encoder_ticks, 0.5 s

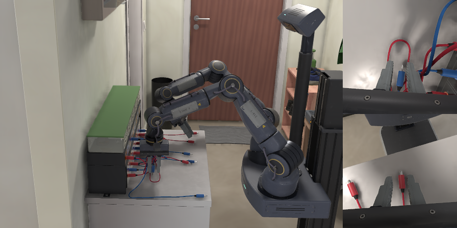R joints 27 48 51 83 -30 102 -132, 411 -181 45, -56 13 -82, 23 97 0, 25. L joints -42 57 -65 74 33 73 78, 559 160 37, 0 -4 -100, 100 8 0, 22. Torso joints 345. Base. Camera 471 1699 858, 1 -93 -36, -100 -2 1
2351,2592,2626,2990,1706,3212,546,25,1569,2696,1306,2895,2428,2876,2936,22,345,0,0,2048

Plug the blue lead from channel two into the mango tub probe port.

2352,2593,2626,2990,1706,3211,546,25,1556,2718,1312,2871,2437,2888,2936,22,346,0,0,2048
